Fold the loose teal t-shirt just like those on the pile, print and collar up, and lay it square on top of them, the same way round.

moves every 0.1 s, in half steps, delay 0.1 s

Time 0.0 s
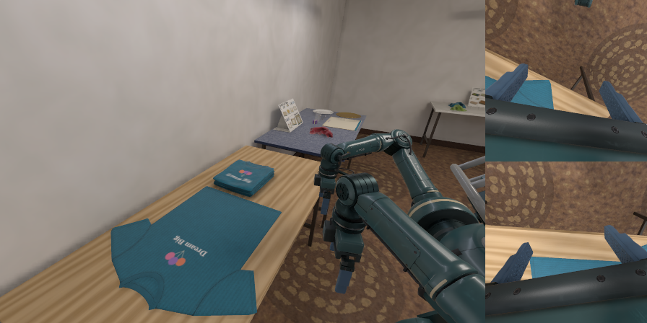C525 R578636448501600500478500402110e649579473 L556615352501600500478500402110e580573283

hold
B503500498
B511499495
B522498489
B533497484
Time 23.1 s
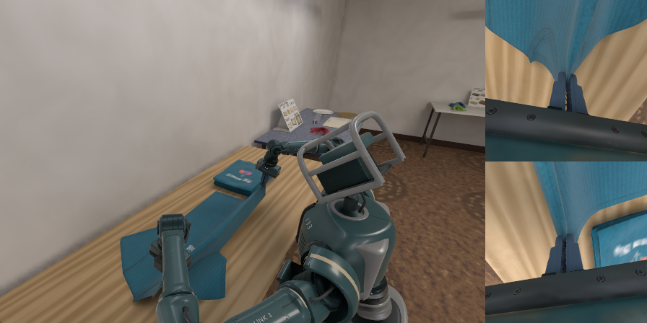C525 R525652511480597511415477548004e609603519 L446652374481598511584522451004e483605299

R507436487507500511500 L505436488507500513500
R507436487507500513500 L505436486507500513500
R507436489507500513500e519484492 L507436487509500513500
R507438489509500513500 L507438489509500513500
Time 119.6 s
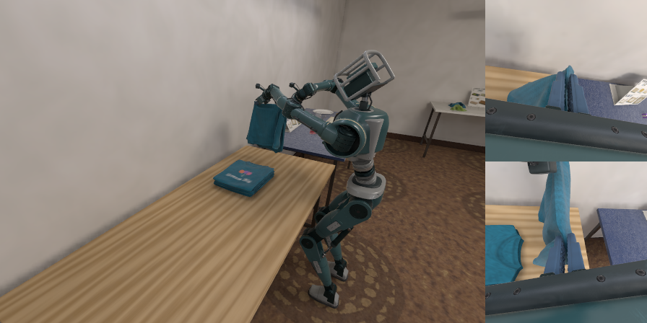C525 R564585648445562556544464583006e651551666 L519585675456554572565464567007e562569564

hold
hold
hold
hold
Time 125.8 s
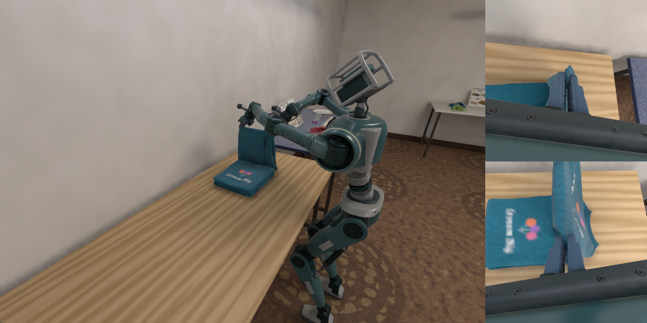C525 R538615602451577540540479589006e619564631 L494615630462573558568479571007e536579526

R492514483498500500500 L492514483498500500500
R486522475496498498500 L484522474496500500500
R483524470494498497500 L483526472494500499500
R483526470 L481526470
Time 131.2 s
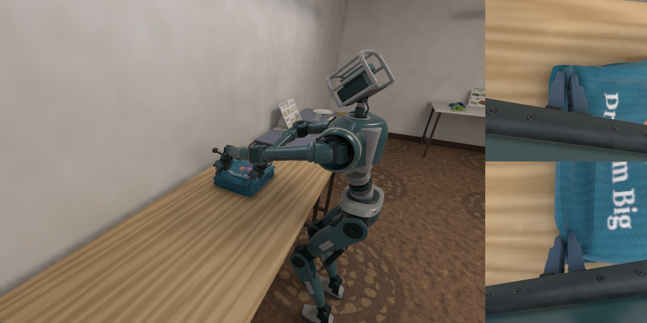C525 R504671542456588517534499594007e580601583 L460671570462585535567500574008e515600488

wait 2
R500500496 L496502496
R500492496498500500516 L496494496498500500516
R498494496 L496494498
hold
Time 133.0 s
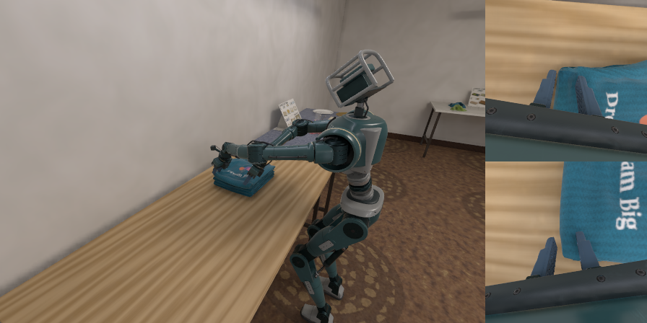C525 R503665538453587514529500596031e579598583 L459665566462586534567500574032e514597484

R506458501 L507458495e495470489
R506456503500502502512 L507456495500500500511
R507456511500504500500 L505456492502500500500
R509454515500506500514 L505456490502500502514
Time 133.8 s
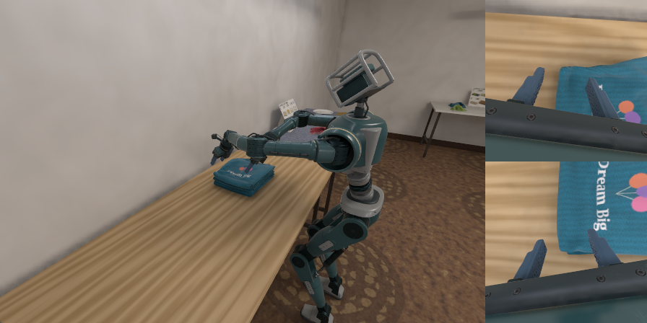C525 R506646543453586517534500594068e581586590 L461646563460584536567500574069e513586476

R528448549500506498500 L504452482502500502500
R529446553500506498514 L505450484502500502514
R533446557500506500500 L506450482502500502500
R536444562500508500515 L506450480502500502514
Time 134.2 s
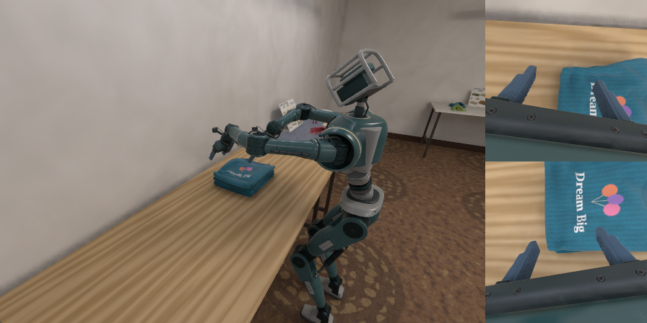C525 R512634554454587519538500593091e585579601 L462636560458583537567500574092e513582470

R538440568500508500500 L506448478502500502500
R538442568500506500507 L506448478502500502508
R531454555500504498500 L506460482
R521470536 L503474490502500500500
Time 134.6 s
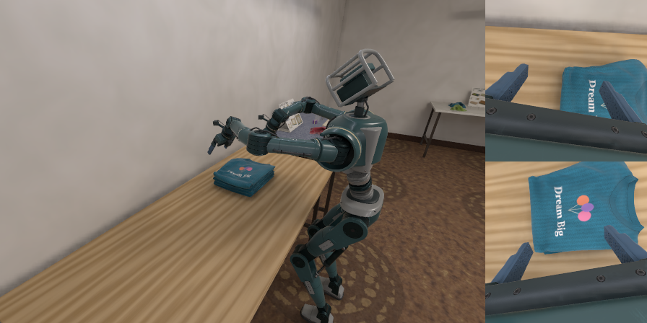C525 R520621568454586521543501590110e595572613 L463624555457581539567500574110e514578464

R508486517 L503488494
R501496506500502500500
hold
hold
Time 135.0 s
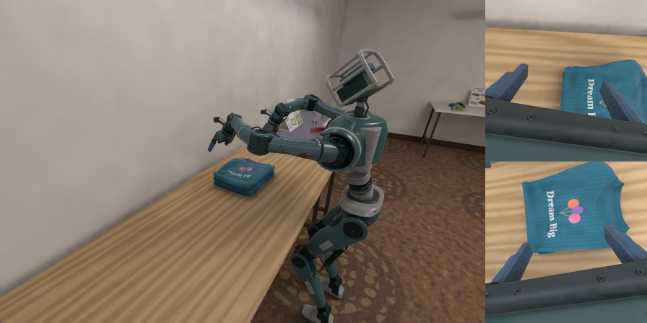C525 R523617573455587521544500590110e598570617 L464620553457581539567500574110e514577462

R500508516498500502500
R501514536494500501500
R501520556490502503500
R498522564489502505500
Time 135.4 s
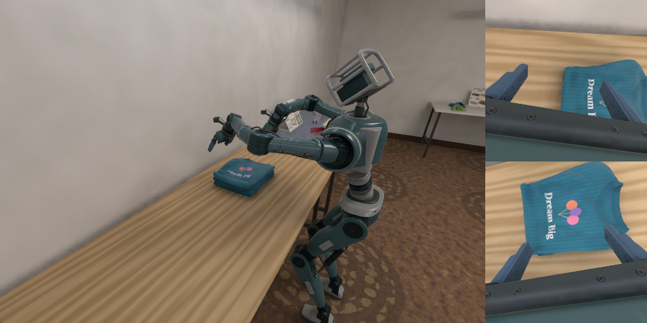C525 R523619577454587520544502590110e600572620 L464620553457581539567500574110e514577462

R498524568489500505500
R499526570487500505500
R501524570487502507500
R499524570487502507500
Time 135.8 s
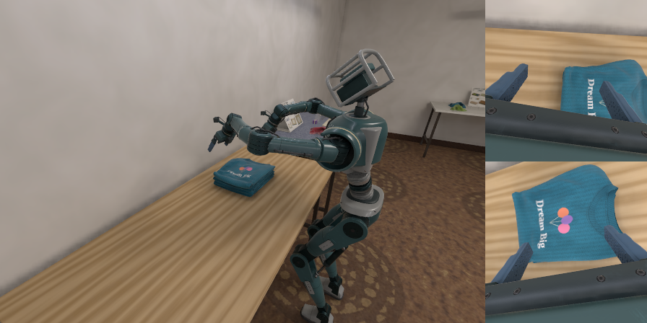C525 R523624591451587513544512589110e610578629 L464621553457581539567500574110e514577462

R500524568487502505500
R499524570487502505500
R499524570487502505500e536522520
R499524570487502505500e537518518
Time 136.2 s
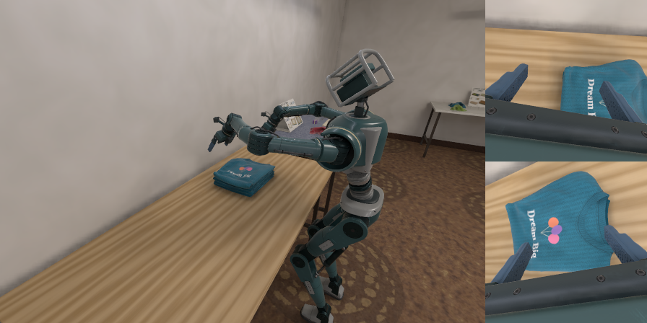C525 R523629606448585505545522587110e619585636 L464621553457581539567500574110e514577462

R499524570487502505500
R499524570487502505500
R499524570489502507500
R500524568489502507500
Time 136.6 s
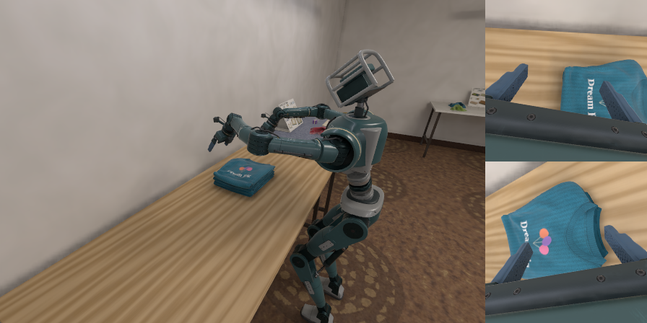C525 R523635622445584497545532583110e626589639 L464620553457581539567500574110e514577462

R499522570487502505500
R499522570487500505500
R499524570489500505500
R500524566489502505500
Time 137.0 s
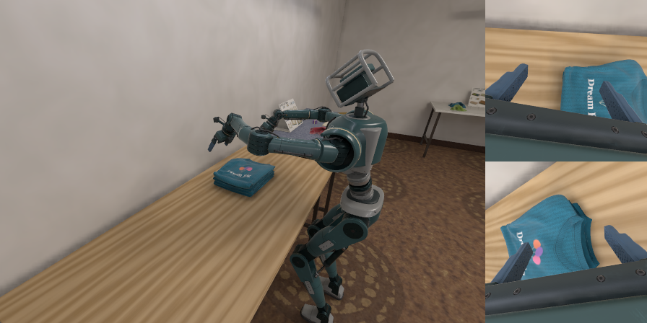C525 R523640637442581490544542579110e630595640 L464621553457581539567500574110e514577462

R499518550492502503500
R499512534494502503500
R498504516
hold
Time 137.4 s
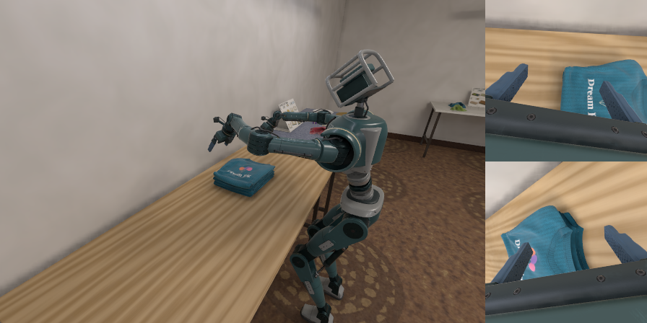C525 R523644648439578485544548576110e629599640 L464621553457581539567500574110e514577462

R500500500
hold
R502498498 L500500498
R506488482504500498500 L505496490
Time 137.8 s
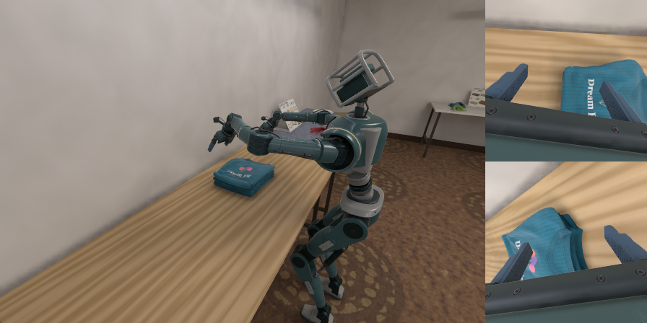C525 R523644649439578485544549576110e629599640 L464621553457581539567500574110e514577462

R509476465508500499500 L510492481
R513464449510500497500 L517486469
R518458437512502497500 L522484462
R518454433512502497500 L522484460e512490457
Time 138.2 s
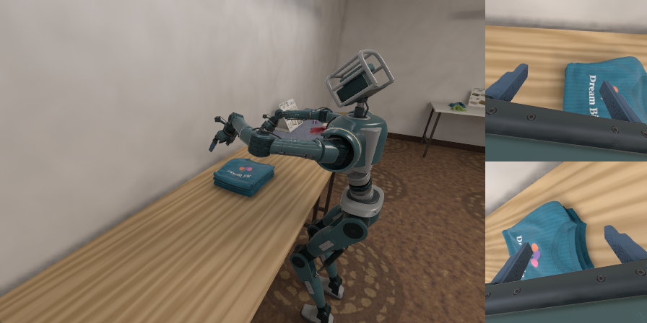C525 R525638640440579491545543578110e632596641 L467618548456581539567500574110e515577457

R518454433512500497500 L522484462
R518456433512500497500 L522486462
R519456431512500497500e494460497 L522486462
R519454431515500495500e486458495 L522484460
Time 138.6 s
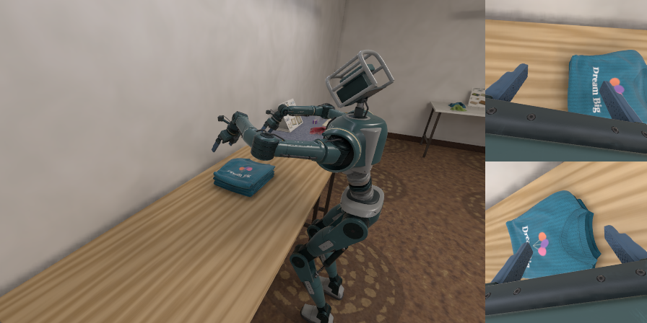C525 R529628626441581499546534582110e635589642 L471615540456581539567500574110e518575448

R518454433515502495500 L522484460
R518454433512502497500 L522484462
R518456433512500497500 L522486462
R518454433514500497500 L522484462
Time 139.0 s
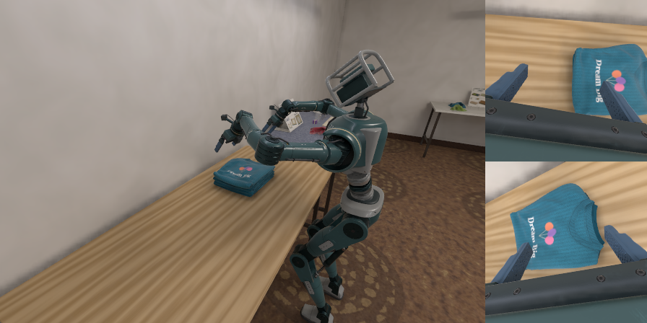C525 R533618611443582509548524584110e632581641 L476611531456581540567500574110e521576439

R518454433515500495500 L522484460
R518454433513502495500 L522484460
R518454433512502497500 L522486462
R518454433514500497500 L522486462
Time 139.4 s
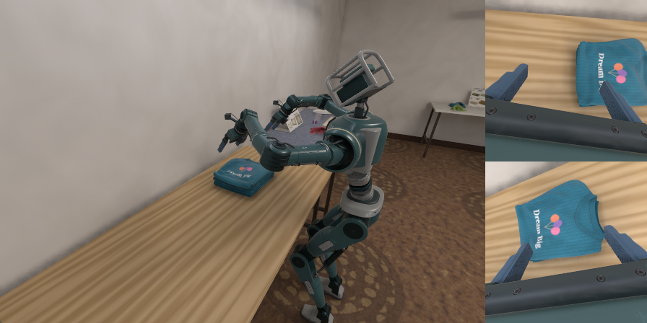C525 R537608597445582518549514586110e625572637 L481608523456581539567500574110e526577431

R518454433514500497500 L522484462
R518454433512502497500 L522484460
R518456435512502497500e464446454 L522486462
R515466449510500497500 L517488471
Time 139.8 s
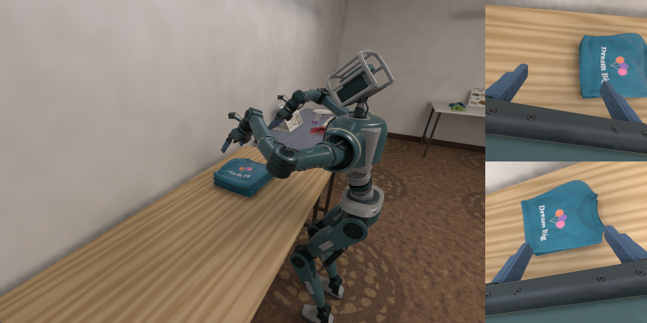C525 R541597582447580527550505586110e616562629 L486605514456581539567500574110e530579424

R509478469506500497500 L510492483
R503490486502500498500 L505498492
hold
hold
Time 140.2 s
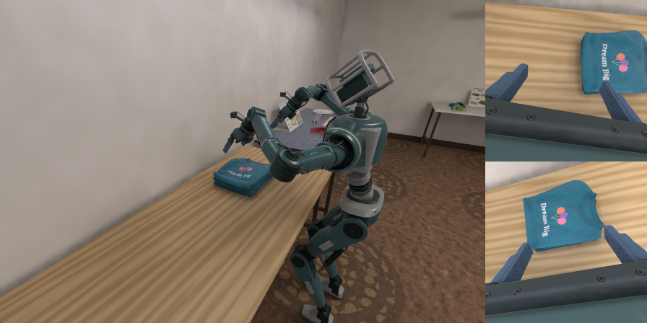C525 R543593576448580530550500587110e612556623 L488603511457581539567500574110e533580420

hold
hold
hold
hold
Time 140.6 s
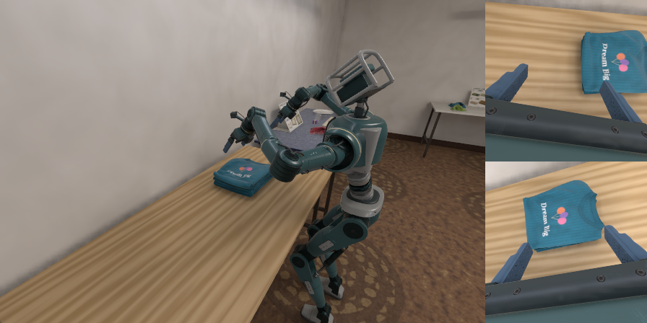C525 R543593576448580530550500587110e612556623 L488603511457581539567500574110e533580420

hold
hold
hold
hold
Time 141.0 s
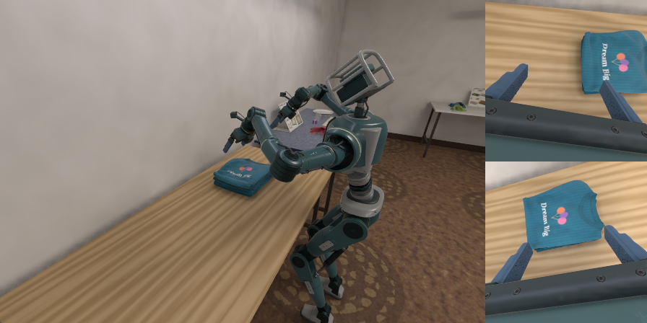C525 R543593576448580530550500587110e612556623 L488603511457581539567500574110e533580420

done
